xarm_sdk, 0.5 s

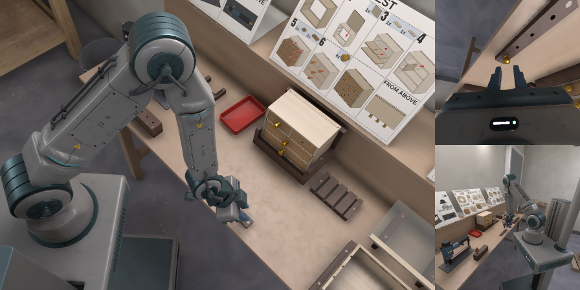R 130 -439 57, 1 -50 -86, 100 2 0, 25. Base. Camera -240 -341 1030, 51 -2 -86, 4 -100 4
arm.set_servo_cartesian([129.6, -438.9, 57.0, 179.9, 30.2, 91.0])
arm.set_gripper_position(190)
base.move(0.0, 0.0, 0.0)

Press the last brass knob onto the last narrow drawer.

arm.set_servo_cartesian([129.6, -439.0, 34.8, 179.9, 30.3, 91.5])
base.move(0.0, -0.1, 0.0)
